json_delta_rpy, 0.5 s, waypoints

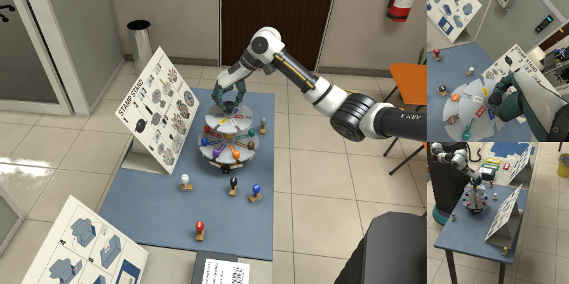R 561 -435 257, -1 1 -100, 86 51 0, 26, tips 14 27 124, 24 68 125, 6 68 124, -11 43 56, -22 41 51. Base. Camera 303 319 888, 27 -65 -71, -93 -37 -1

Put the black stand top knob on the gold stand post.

{"arm": {"position": {"x": -0.8, "y": 2.0, "z": -1.7}, "rotation": {"roll": 0.2, "pitch": 0.1, "yaw": -57.8}, "grip": 0.11, "thumb": {"thumb_x": 4.5, "thumb_y": 27.6, "thumb_z": -9.8}, "index": {"index_x": -2.0, "index_y": -16.0, "index_z": -5.0}, "middle": {"middle_x": -0.2, "middle_y": -12.8, "middle_z": -4.9}, "ring": {"ring_x": -0.2, "ring_y": 0.3, "ring_z": -0.4}, "little": {"little_x": 0.8, "little_y": -0.9, "little_z": 0.9}}}
